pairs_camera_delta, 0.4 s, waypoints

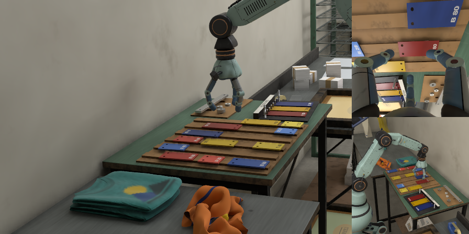R 166 -38 1845, 8 96 27, -53 -18 83, 78, tips 0 -47 147, 40 23 146, -41 23 147. Base. Camera 559, -7 -96 -27

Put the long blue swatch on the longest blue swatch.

position x=-61 y=+26 z=-37 rotation rx=+4.0 ry=+45.4 rz=+12.8 thumb thumb_x=+0 thumb_y=+0 thumb_z=+0 index index_x=+0 index_y=+0 index_z=+0 middle middle_x=+0 middle_y=+1 middle_z=+0 | base forward=+0 left=+0 turn_left=+0.0
